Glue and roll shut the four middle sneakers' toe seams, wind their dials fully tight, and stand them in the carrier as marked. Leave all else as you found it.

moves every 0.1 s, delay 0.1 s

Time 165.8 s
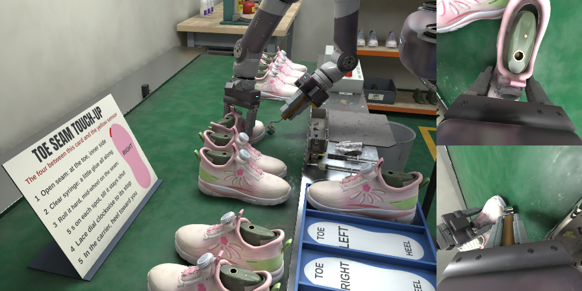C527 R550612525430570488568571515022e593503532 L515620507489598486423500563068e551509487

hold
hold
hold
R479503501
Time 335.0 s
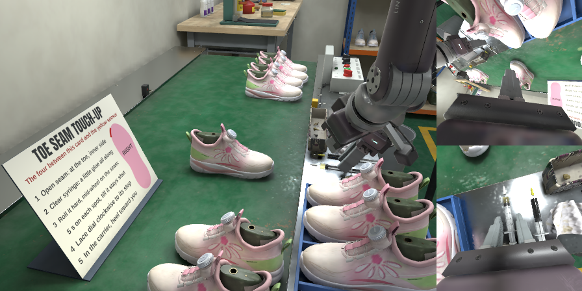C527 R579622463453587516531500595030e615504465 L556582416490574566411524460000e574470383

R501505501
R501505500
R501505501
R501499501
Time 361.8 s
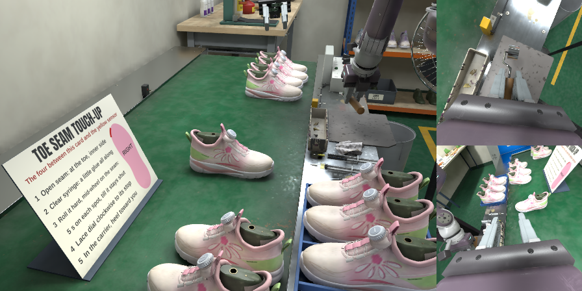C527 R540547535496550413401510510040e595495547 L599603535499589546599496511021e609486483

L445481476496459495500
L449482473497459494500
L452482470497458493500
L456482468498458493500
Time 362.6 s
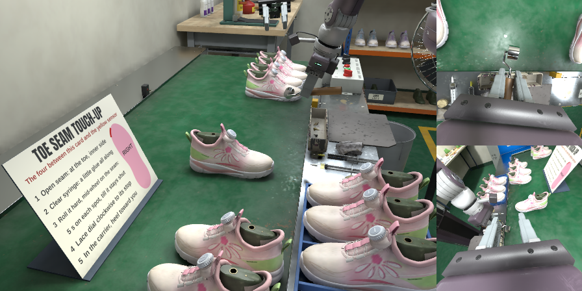C527 R540547535496550413401510510040e595495547 L560590511477595521523485596021e595476467

L476488463499459492500
L480489463499459491500
R502500496 L484490464499459490500
R502501493 L487491465500460490500
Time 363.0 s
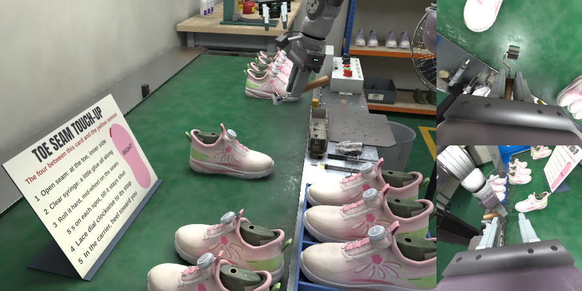C527 R540547535496550413401510510040e595495547 L550586496482598507463487592021e589473461

R504505484 L490491467500460490500
R505510474 L493491468500460490500
R507514465 L496491470500461489500
R508517460 L498492473500462489500
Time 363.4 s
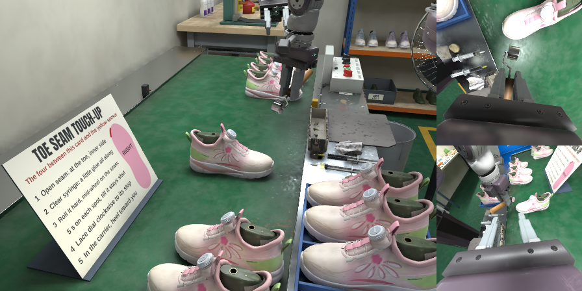C527 R541551527496550413401510510040e596493542 L545583482496600500417496555021e584472453

R508518458 L499493478500468490500
R508518458 L500494483499475491500
R508517460 L500495490500484495500
R507515463 L500497495500492498500
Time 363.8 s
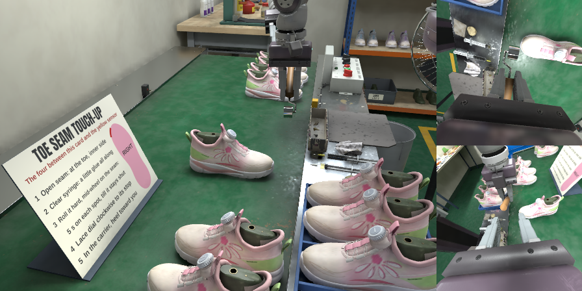C527 R544559509496550413401510510040e598491533 L545580474510600501402510515021e580472448

R505511471 L501498497
R504507481
R502503491 L501499499500500500500
hold
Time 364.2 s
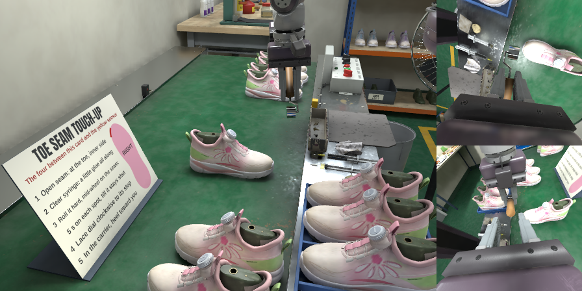C527 R546564499496550413401511510040e598491529 L545580473511599501401510511021e580472448

R501499499
hold
L501498499
R500499497
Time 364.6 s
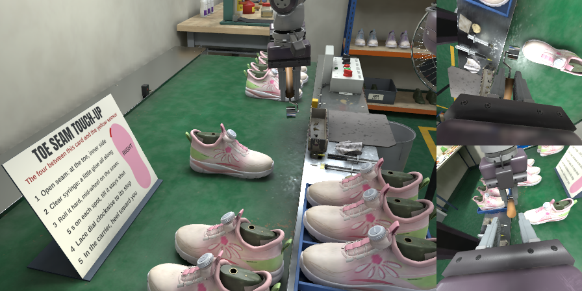C527 R546564499496550413401510510040e598491529 L544580474511599501401511511021e580472448

R499499494
R497501489499501501500
R496504484
R497508479
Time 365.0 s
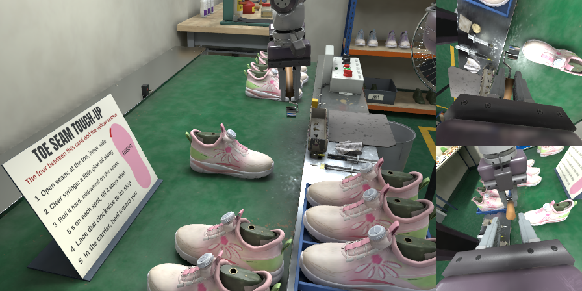C527 R545565496495549413401510511040e597492527 L544580474511599501401511511021e580472448

R499510476
R499512475
R500512475
R500511478
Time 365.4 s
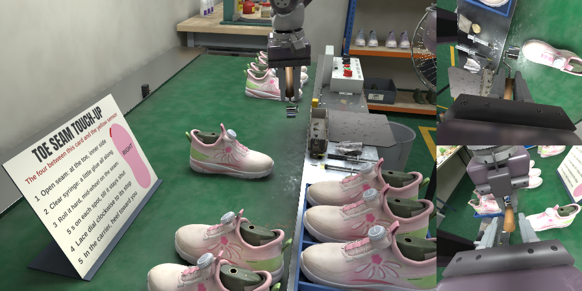C527 R544570486496549413401510511040e595495522 L544580474511599501401511511021e580472448

R500509483
R500505489
R501502493
R501500497
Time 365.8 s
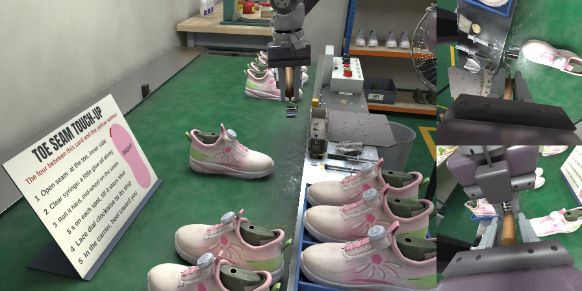C527 R543573480496549413401510511040e595497520 L544580473511599501401511511021e580472448

hold
R501499500500500500460
hold
hold
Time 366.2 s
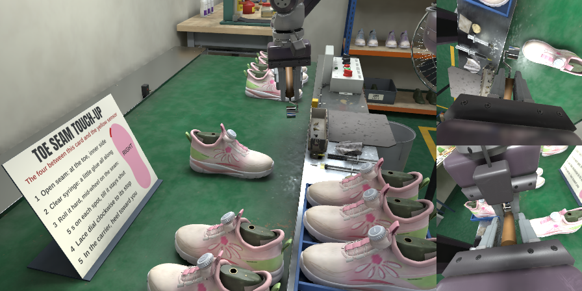C527 R544573479495549413401510511021e595497520 L544580474511599501401511511021e580472448

hold
hold
hold
hold
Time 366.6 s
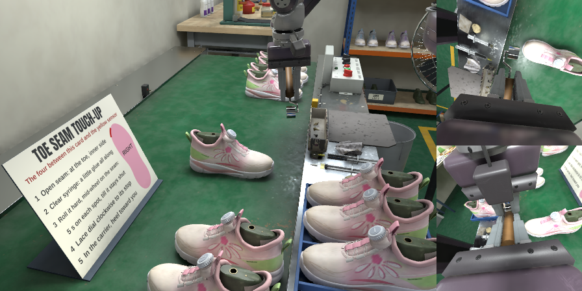C527 R543573479495549413401510511022e595497520 L544580474511599501401511511021e580472448

hold
L501499499500500500540
L501499499500500500540
L501499499500500500528
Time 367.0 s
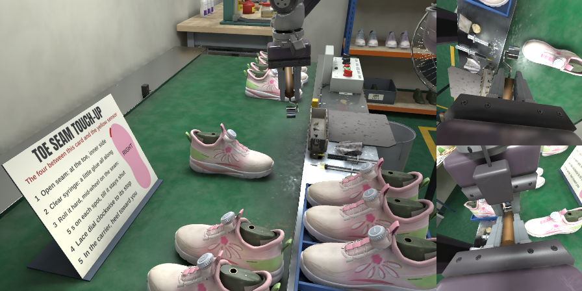C527 R543573480495549413401510511022e595497520 L544580474511599501401511511054e580472448

hold
hold
L501502497
L501504493
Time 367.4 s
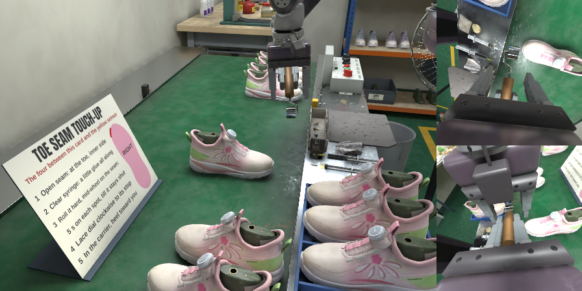C527 R543573480495549413401510511022e595497519 L544580473511599501401511511066e579472448

L501508488
L501511484
L501513482
L501512482
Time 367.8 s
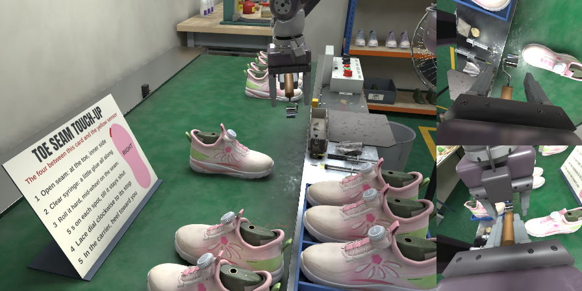C527 R543573480495549413401510511022e595497519 L544584468511599501401511511066e578474445

L501509486
L501506490
L501503495
hold
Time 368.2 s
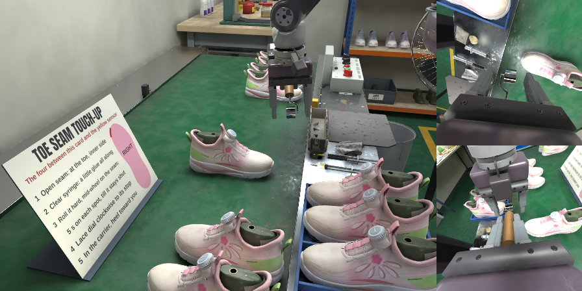C527 R543573479495549413401510511022e595497519 L544588463511599501401511511066e576475443

hold
hold
hold
L501499500
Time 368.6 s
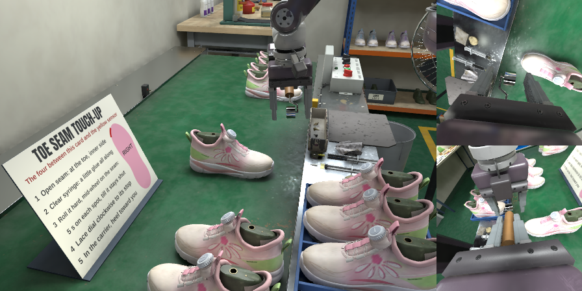C527 R543573480495549413401510511022e595497519 L544588463511599501401511511066e576475444

hold
hold
hold
L502499499500500500460
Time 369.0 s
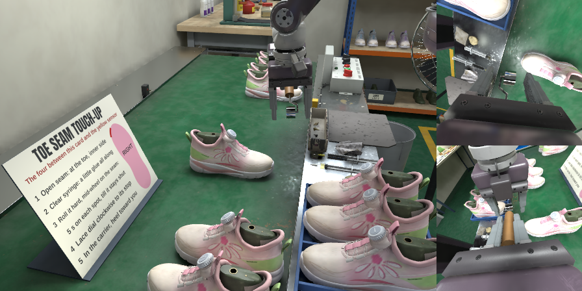C527 R543573479495549413401510511022e595497519 L544588463511599501401511511066e576475444

L502499499500500500460
L501499500500500500460
L501499500500500500490
L501499500500500500490
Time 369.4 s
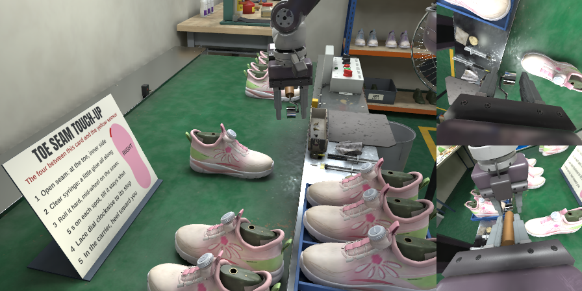C527 R544573480496549413401510511022e594497520 L544588463511599501401511511047e576475444

L501499499500500500490
hold
hold
R501498499500500500508
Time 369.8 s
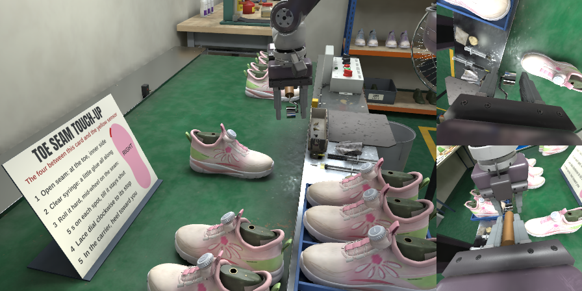C527 R543573480496549413401510511022e594497520 L544588463511599501401511511047e576475444

hold
R501499498
R501500497
R501502495
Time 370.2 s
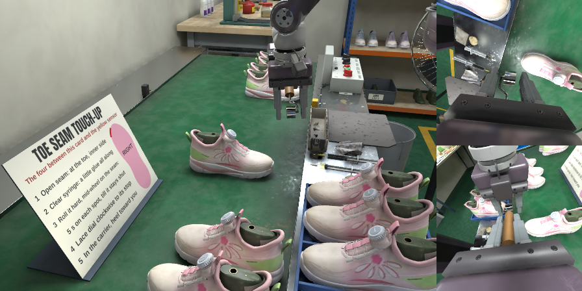C527 R543573479496549413401510511022e594496519 L544588463511599501401511511047e576475444

R500504491
R500505489
R500506488
R501506489500501501500
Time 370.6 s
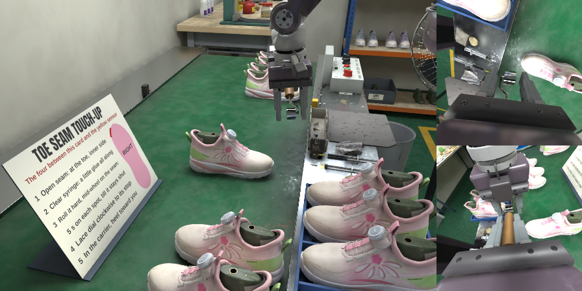C527 R543575477496549413401511510022e594498518 L544589463511599500401511510047e576476444

R501504491
R501503493500501501490
hold
hold
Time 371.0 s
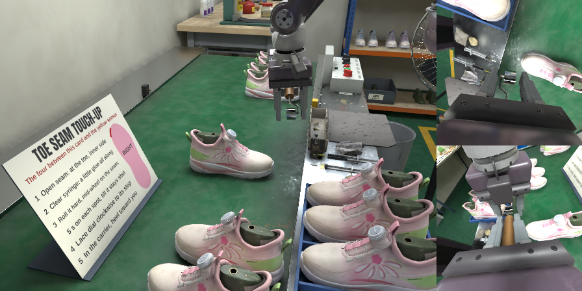C527 R543576475496549413401510510022e594499517 L544589463511599501401511511047e576475444

hold
hold
hold
hold
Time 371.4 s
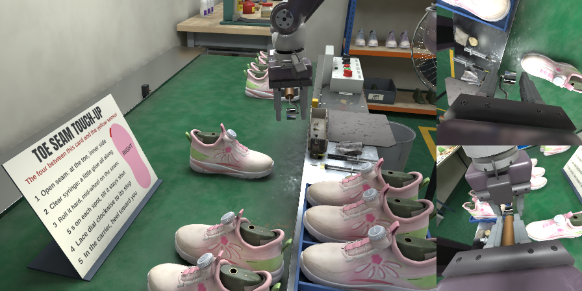C527 R543576475496549413401510510022e594499517 L544589463511599501401511511047e576475444

hold
L501497502501500500521
hold
hold
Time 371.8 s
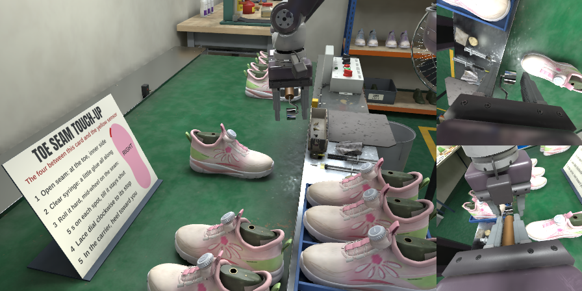C527 R543577474495549413401510511022e594499517 L544588464511599501401511511068e576475444

hold
R501498500 L501496499
R501497502 L500490499
R502494508 L498482498500501501500
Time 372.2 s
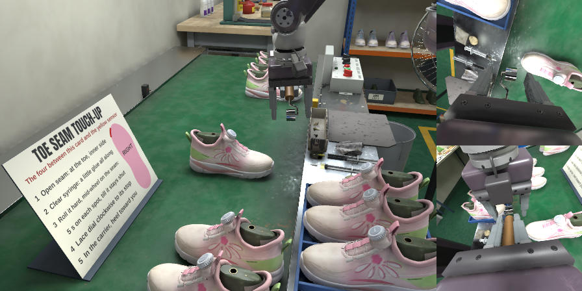C527 R543576474495549413401510511022e594499517 L544587463511599501401511511068e577474443

R503490516 L496476497500505501500
R504488523499503497500 L494478495499512502500
R504489528498508493500 L489488493498521504500
R506496529496513488500 L486498491498528505515
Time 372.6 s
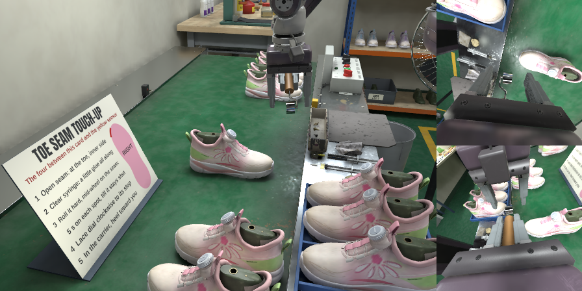C527 R544573482494548413402513514022e595496522 L542579462508600500403508523068e578469442

R507504526494519483500 L484504490498532505500
R509510522493523480500 L483506489498535506500
R510512521493524479500 L483507489498536507500
R510513521493524478500 L484507489498535507500
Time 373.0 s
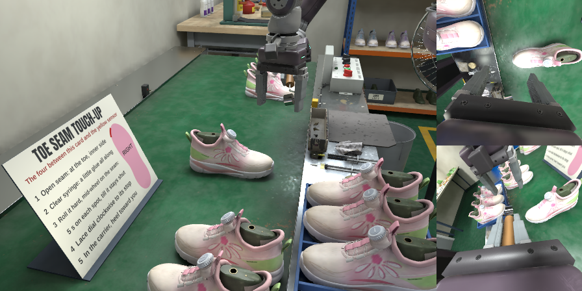C527 R547575493480544412416538538022e599496529 L534581458499600495425503566083e577471441

R510513521493524478500 L484507490498535507500
R510514521493524478500 L484508491498534507500
R509514522493525478500 L485509491498532506500
R509514522493525478500 L488512493499525505500
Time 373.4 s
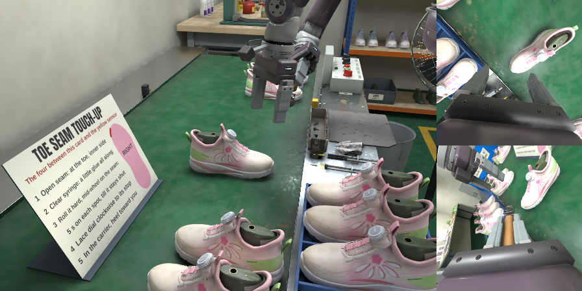C527 R550582503464544418451566557022e603497534 L527585455488599496466500594083e575473439

R510514522493524478500 L493514495499516503500
R511515523493524478500e510500508 L497513497500508502500
R511515523493524478500 L499509499
R510514522494524479500 L501504499
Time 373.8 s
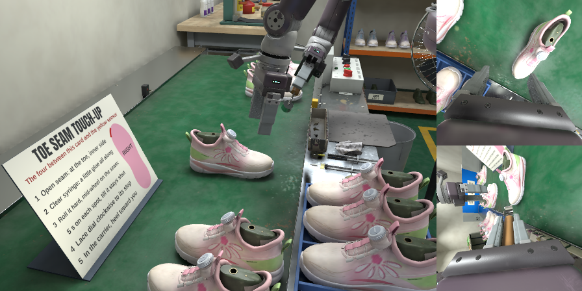C527 R554588513450550429497581559022e607497539 L524590453483599498487500599083e573478438

R510514521494523480500
R509512518495519483500
R507508513496514487500
R504504507498508493500
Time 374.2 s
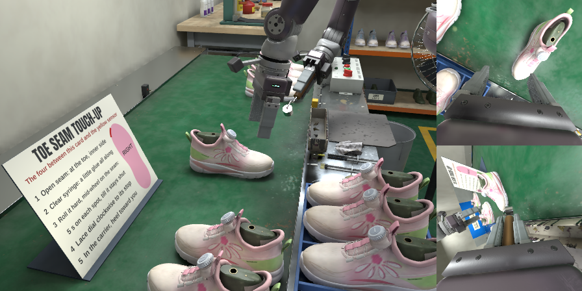C527 R558594522445558440536581546022e609496542 L524591453483599498486500599083e573478438

R502501502499503497500
hold
hold
hold
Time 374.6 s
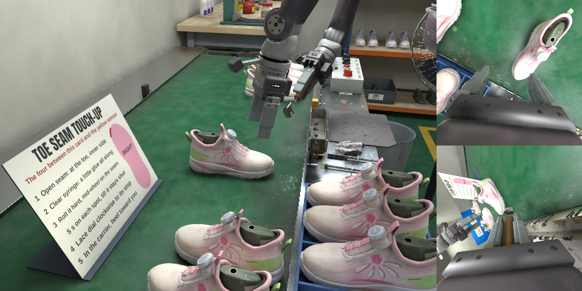C527 R559595523445560442542580543022e609496542 L524591453483599498486500599083e573478439

B501503496
B506511483
B512523466
B518533450
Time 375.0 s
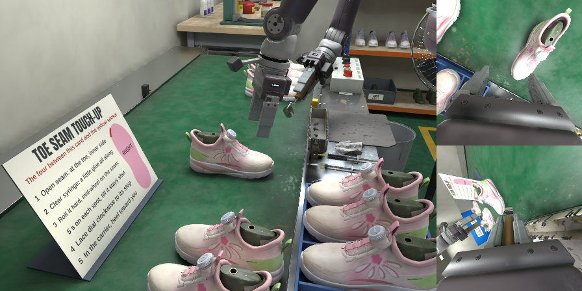C527 R560595524443560444543580542022e611495540 L523591455483598498490500599083e569478438

L498501496 B522540439
B524543434
B524542435
B521538442
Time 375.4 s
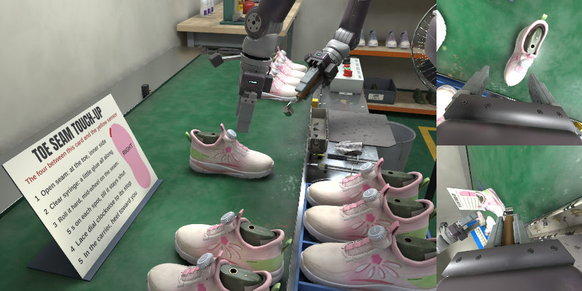C527 R561595524434560455550580534022e615496532 L512591463483599502507499600083e555478439

B516530455
B510519471
hold
hold
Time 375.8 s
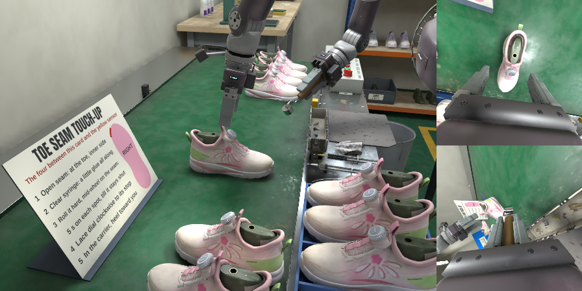C527 R562595525429560463553580528022e616495527 L506591470484599504519499598083e549478441

hold
hold
hold
hold
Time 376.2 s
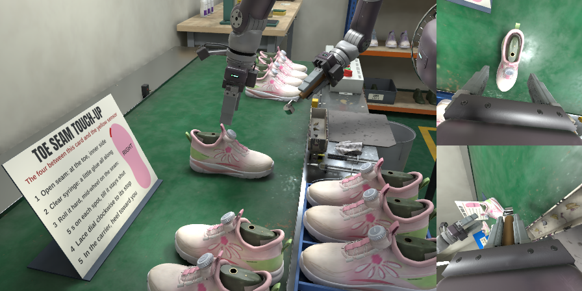C527 R563595526429560463553580528022e616496527 L507591471483598503519500598083e549478441

hold
hold
hold
hold
